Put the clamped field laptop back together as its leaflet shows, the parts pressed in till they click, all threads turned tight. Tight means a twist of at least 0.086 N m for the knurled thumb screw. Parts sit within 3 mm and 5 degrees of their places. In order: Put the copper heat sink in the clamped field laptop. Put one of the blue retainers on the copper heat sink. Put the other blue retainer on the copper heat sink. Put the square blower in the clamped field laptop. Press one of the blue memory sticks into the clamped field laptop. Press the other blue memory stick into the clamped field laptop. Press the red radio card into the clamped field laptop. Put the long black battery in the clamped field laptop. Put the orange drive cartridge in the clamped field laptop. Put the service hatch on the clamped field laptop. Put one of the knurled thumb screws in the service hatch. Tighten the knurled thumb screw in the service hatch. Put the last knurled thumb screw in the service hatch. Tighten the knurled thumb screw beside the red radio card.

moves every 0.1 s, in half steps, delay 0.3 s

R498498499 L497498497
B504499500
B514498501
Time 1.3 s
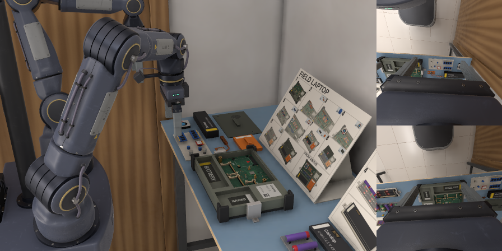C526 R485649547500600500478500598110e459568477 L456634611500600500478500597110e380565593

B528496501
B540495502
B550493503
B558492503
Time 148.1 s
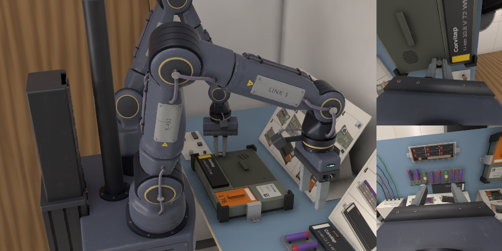C526 R563653462500600500476500597060e491564449 L522698589500600500403500525014e487569598

L496498499500608500500
L494500500500610500500
L494500500499608502500
L494498500499608502500
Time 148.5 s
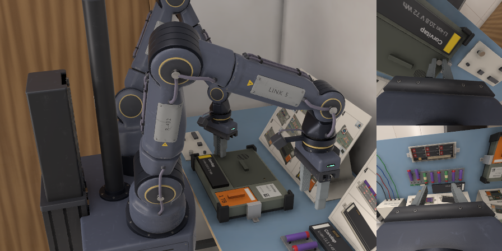C526 R563653462500600500476500597060e491564449 L522698589500600500451500587014e486571604

L494498500500608500500
L496498502500608500500
L496498502502610501500e497516531
L497498500502610501500
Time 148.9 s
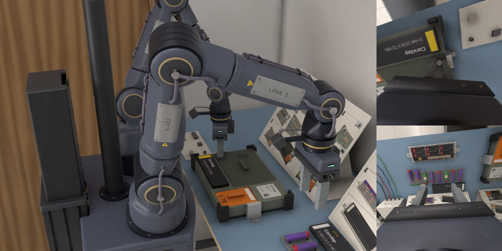C526 R563653462500600500476500597060e491564449 L522698589500600500529500596014e485573610

L497498500500608500500
L497498500500602500500
L497498500500564500500
L496498499500524500500
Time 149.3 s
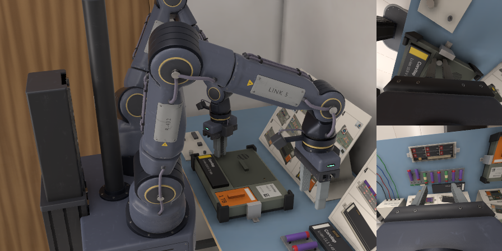C526 R563653462500600500476500597060e491564449 L521698589500600500590500544014e484576616

hold
hold
L496498499500532500500
L496500499500562500500
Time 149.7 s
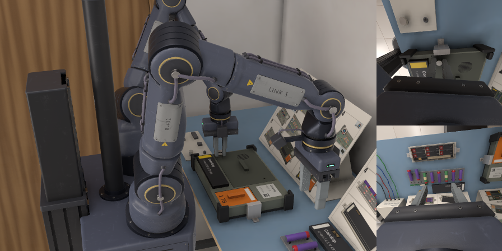C526 R563653462500600500476500597060e491564449 L521698589500600500600500508014e484577618

L496500499500574500500
L496500499500570500500
L496500499500544500500
hold
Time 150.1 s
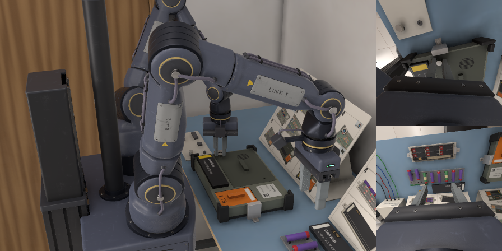C526 R563653462500600500476500597060e491564449 L522698589500600500598500479014e483578620

hold
hold
L496500502500502500510
L496500502500500500508
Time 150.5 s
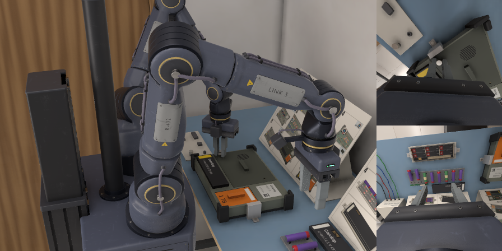C526 R563653462500600500476500597060e491564449 L522698589500600500589500454014e483579621

hold
hold
hold
hold
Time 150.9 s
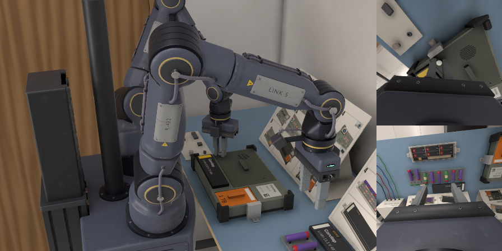C526 R563653462500600500476500597060e491564449 L522698589500600500589500454014e483579621

L498498499
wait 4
L493474505500480500504
L487452510500458500500
L476456516500438500500
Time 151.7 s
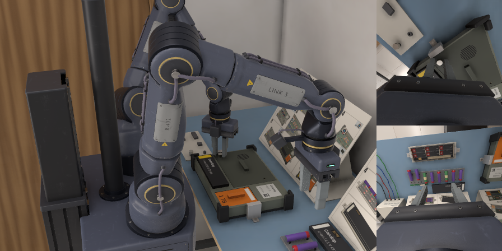C526 R563653462500600500476500597060e491564449 L521698589500600500589500454022e483579621

L468472522500422500500
L464486527500416500500
L464492527500416500500
L466496524499416502500
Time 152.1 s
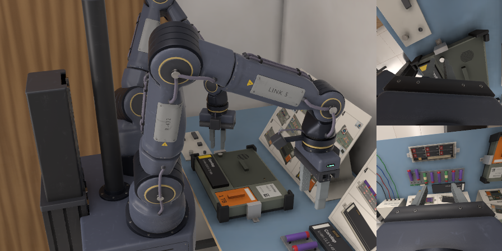C526 R562653462500600500476500597060e491564449 L518690592500600500599500487022e472572617

L468496522499416502500
L469498524500416500500
L466500524500416500500
L465502523500416500500
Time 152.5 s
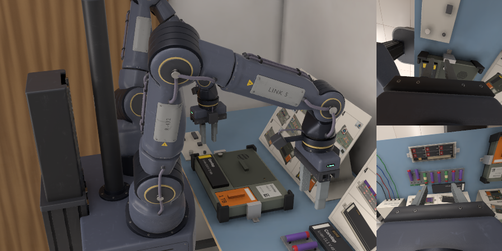C526 R562653462500600500476500597060e491564449 L511689597500600500587500549026e464568613

L466504524502418501500
L465508525502418501500
L464514527500416500500
L468526522500426500500
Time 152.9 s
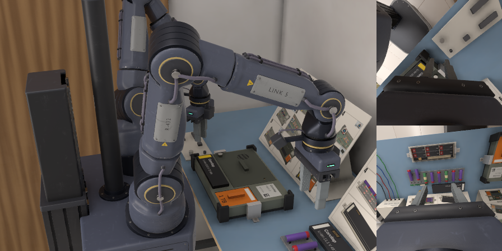C526 R563653462500600500476500597060e491564449 L504689603500600500542500591026e459567610

L477532515500444500500
L488522508500470500500
L496508502500490500500
hold
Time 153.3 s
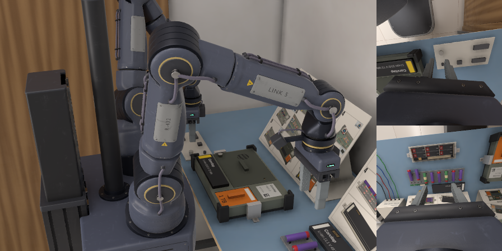C526 R562653462500600500476500597060e491564449 L497695608500600500483500598026e460567611

hold
hold
hold
L500514500
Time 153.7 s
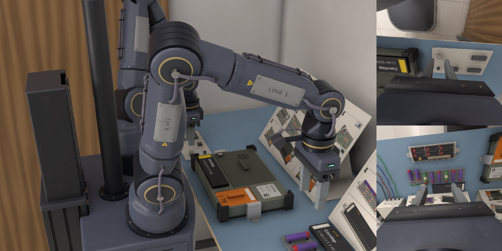C526 R563653462500600500476500597060e491564449 L497696608500600499478500598026e461567612

L500530500e533518523
L500534500e539520525
L498530499e537518518
L498526499
L498520499
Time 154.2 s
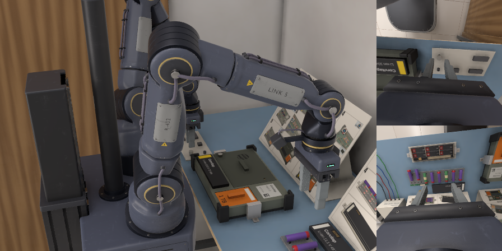C526 R563653462500600500476500597060e491564449 L497700608500600499478500598026e467570615

L497512500
hold
hold
L500500500
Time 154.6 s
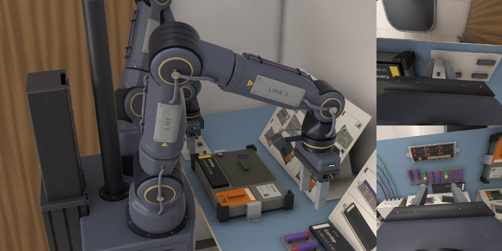C526 R563653462500600500476500597060e491564449 L497705608500600499478501598026e473573617

L500500500501498498474
hold
L498498499500500500500
hold
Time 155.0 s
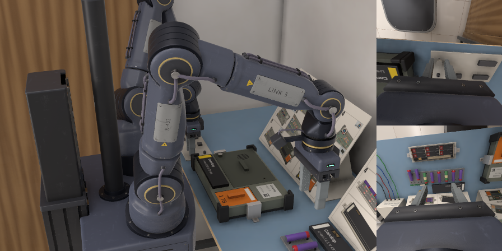C526 R563653462500600500476500597060e491564449 L497706608500600500478500597026e473573617

hold
hold
hold
L497500500
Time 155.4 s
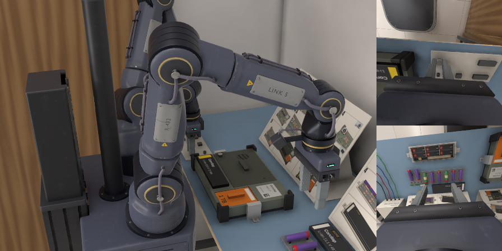C526 R563653462500600500476500597060e491564449 L497705608500600500478500597014e473573617

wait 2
L497472500
L500442500500498500500
L502422494500490500500
L514414483500478500500
L541432459500458500500
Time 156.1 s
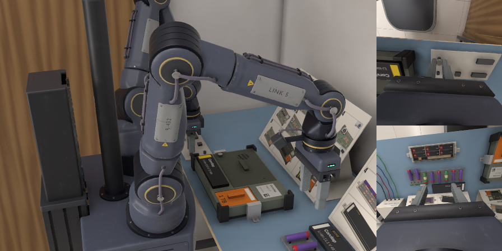C526 R563653462500600500476500597060e491564449 L497700608500600500477500597014e466570615

L567456434499442502500
L578476424499432502500
L579486423498424499500
L575492425498422499500
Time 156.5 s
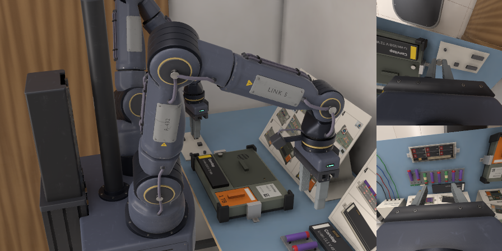C526 R562653462500600500476500597060e491564449 L508685598499600500445499584014e457566608

L571496429498422499500
L571498432500422497500
L570500431501422498500
L571502429500420500500
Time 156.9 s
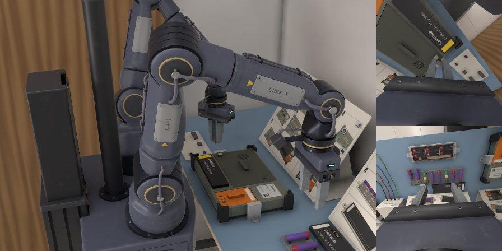C526 R563653462500600500476500597060e491564449 L522683584499600500412499547014e473568607

L572504428498422499500e575518456
L575510428498426499500e574522450
L575516428500432497500e574526442
L565526437501444498500
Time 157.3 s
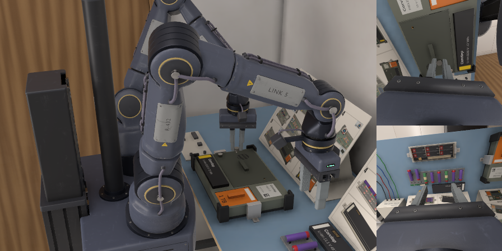C526 R563653462500600500476500597060e491564449 L537684569499600500400499491014e490570598

L551534449500458497500
L529540472498474499500
L509538489498486499500
L498524499
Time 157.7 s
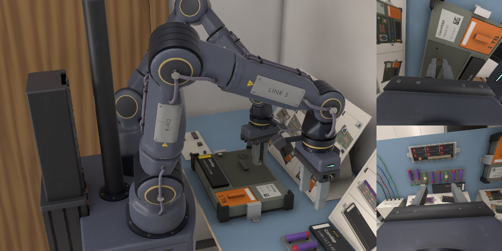C526 R563653462500600500476500597060e491564449 L551689555500600500413500451014e504576586

hold
L497500503
hold
hold
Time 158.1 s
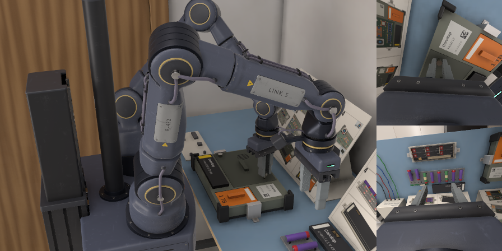C526 R562653462500600500476500597060e491564449 L553695554500600500416500446014e508579583

hold
L497502500
L497504500
L499508502
L499510502
L499508502
L497504500
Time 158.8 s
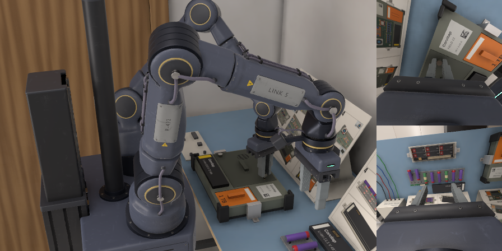C526 R563653462500600500476500597060e491564449 L553696554500600500416500446014e509580583

hold
hold
L497500500500548500500
L497500500500596500500
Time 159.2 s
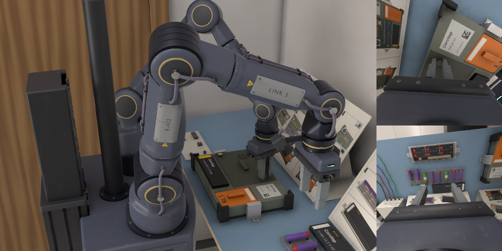C526 R563653462500600500476500597060e491564449 L553698554500600500416500446014e509580583

L497500500500616500500e510520543
L497500500500616500500
L497500500500616500500
L497500500500614500500
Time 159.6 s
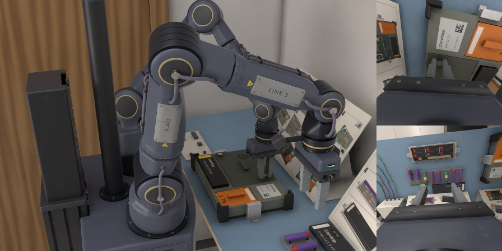C526 R563653462500600501476500597060e491564449 L553698554500600500401500488014e511582588

L497500500500618500500e512524542
L497500500500618500500
L497500500500616500500
L497500500500616500500
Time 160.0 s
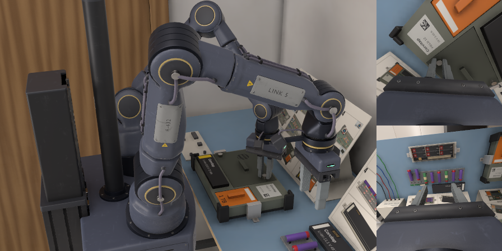C526 R563653462500600501476499597060e491564449 L553698554500600500426500567014e513587596

L497500500500618500500e510530535
L497500500500616500500
L497500500500614500500
L497500500500618500500
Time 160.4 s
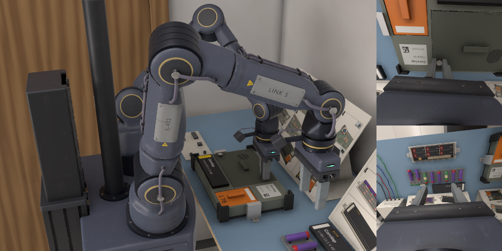C526 R563653462500600500476500597060e491564449 L553698554500600500504500600014e514592603

L497500500502618501500e508532528
L497500500502614501500
L497500500500616500500
L497500500500618500500
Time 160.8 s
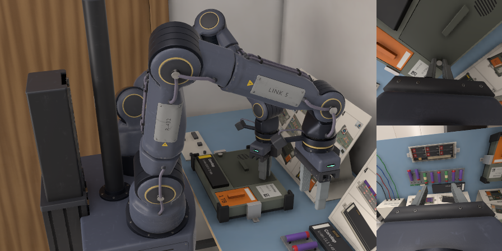C526 R563653462500600500476500597060e491564449 L553698554500600500578500562014e516597609

L497500500500614500500e507530522
L497500500500616500500
L497500500500618500500
L497500500500616500500e506530518
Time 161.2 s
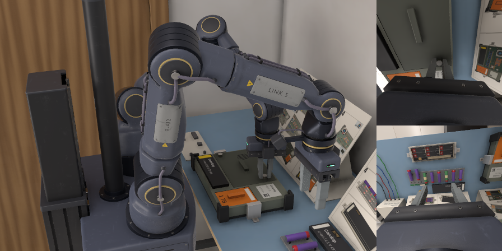C526 R563653462500600500476500597060e491564449 L553698554500600500598500482014e517603613

L497500500500618500500
L497500500499616502500
L497500500500616500500e504528514
L497500500500608500510
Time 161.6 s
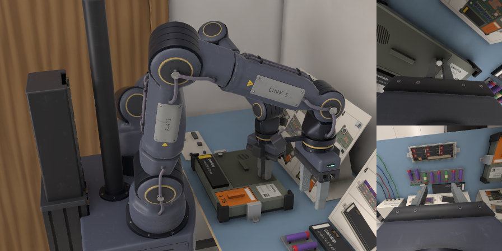C526 R563653462500600500476500597060e491564449 L553698554500600500550500413014e518609617

L497500500500568500508
L497500500500526500500
hold
L499498502500492500500
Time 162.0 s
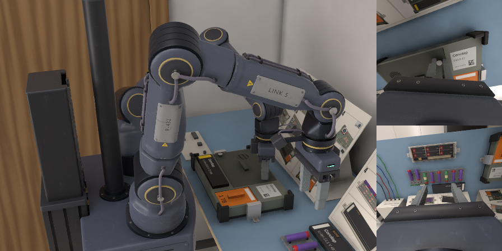C526 R563653462500600500476500597060e491564449 L553698554500600500473500404014e519613619

L499498502500450500500e500496497
L499498502500406500500
L497498500500384500500
L498498499500380500500e497476485
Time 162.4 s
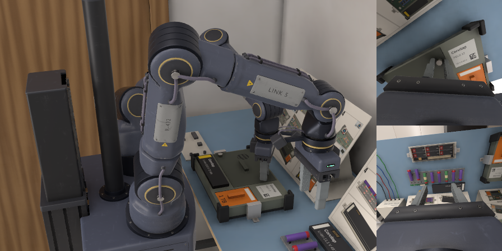C526 R563653462500600500476500597060e491564449 L553698554500600500474500403022e519613619

L497500500500380500500
L499500502500380500500
L497498500500380500500e497476485
L498498499500380500500
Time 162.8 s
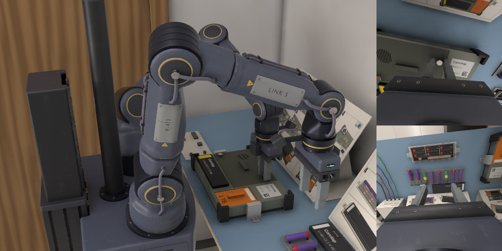C526 R563653462500600500476500597060e491564449 L553698554500600500555500416022e518607616

L499498502500380500500
L499498502500382500500
L497498500500382500500e496476480
L497498500500380500500
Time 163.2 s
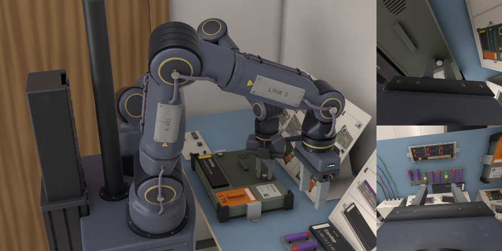C526 R563653462500600500476500597060e491564449 L553698554500600500600500490022e517601612

L497500500500382500500
L499498502500382500500e494476474
L499498502500380500500
L497498500500380500500
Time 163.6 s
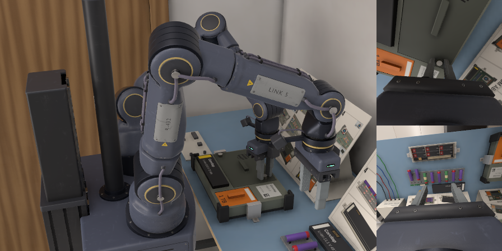C526 R563653462500600500476500597060e491564449 L553698554500600500571500570022e515595607

L497498500500382500500e495478472
L497500500500382500500
L500498500500380500500
L500498500500378500500
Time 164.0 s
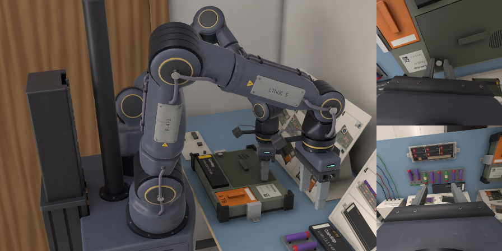C526 R563653462500600500476500597060e491564449 L553698554500600500480500598022e514590600

L497498500500380500500e492480467
L497498500500380500500
L497498500501382498500
L499498502501382498500e492484464
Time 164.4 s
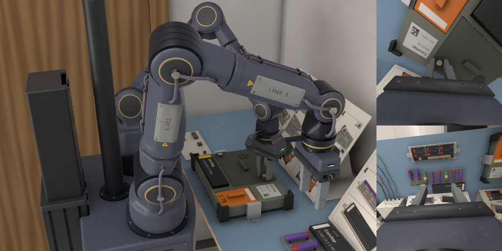C526 R563653462500600500476500597060e491564449 L553698554499600500416499555022e512585593

L497500500500382500500
L499500502500390500478e490484450
L499498502500432500500
L497498500500476497500
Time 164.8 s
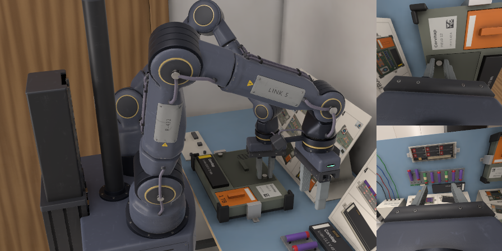C526 R563653462500600500476500597060e491564449 L553698554500600500405500470022e510581585

hold
L496500502500500500500
hold
hold
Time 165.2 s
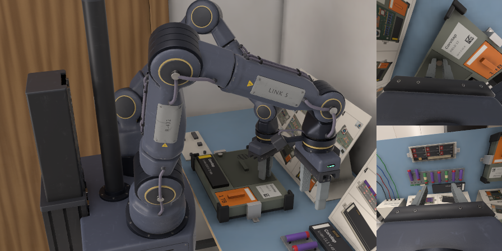C526 R563653462500600500476500597060e491564449 L553698554500600500425500434014e509579580

L496500502500550500500e503500497
L496500502502598501500
L496500502502616501500
L496500502500620500500
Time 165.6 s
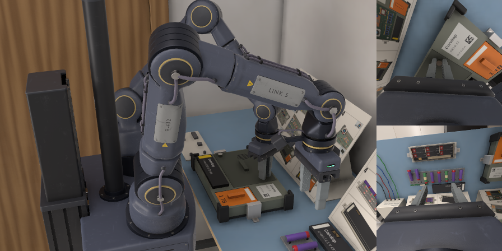C526 R563653462500600501476500597060e491564449 L553698554500600500422500437014e509579580

L496500502500620500500e509520548
L496500502500620500500
L496500502500618500500
L497500503499618502500
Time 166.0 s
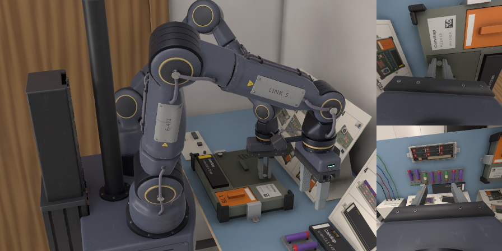C526 R563653462500600501476499597060e491564449 L553698554500600500401500517014e511582587

L499500502499620502500
L499500502500618500500e510526540
L499500502500620500500
L499500502500620500500
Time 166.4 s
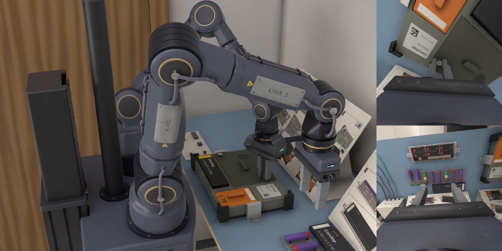C526 R563653462500600501476499597060e491564449 L553698554500600500450500586014e512586595

L497500500500618500500
L497500500500618500500e508528533
L497500500500618500500
L497500500500618500500
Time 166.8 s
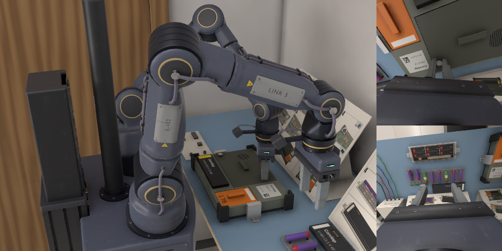C526 R563653462500600501476500597060e491564449 L553698554500600500545500589014e514591602

L497500500500616500500
L497500500500618500500e508532528
L497500500500618500500
L497500500500620500500
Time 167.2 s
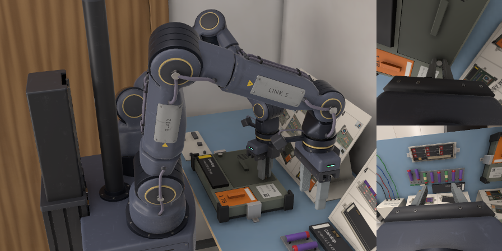C526 R563653462500600500476500597060e491564449 L553698554500600500595500532014e516597608

L497500500499620502500
L497500500499618502500e506532524
L497500500500618500500
L497500500500620500500
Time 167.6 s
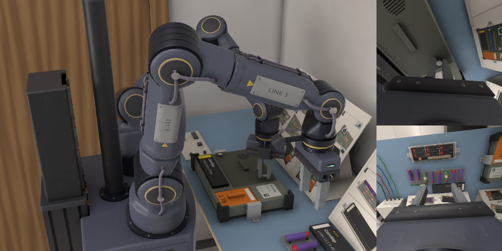C526 R563653462500600500476500597060e491564449 L553698554500600500585500448014e517603613

L497500500500618500500e506530518
L497500500500608500510
L497500500500570500508
hold
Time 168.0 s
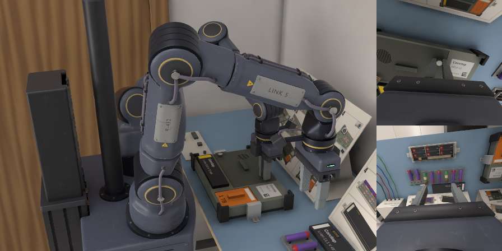C526 R563653462500600500476500597060e491564449 L553698554500600500514500401014e518609617

L497498500
L497498500500492500500
L499498502500450500500
L499498502500406500500e498484490
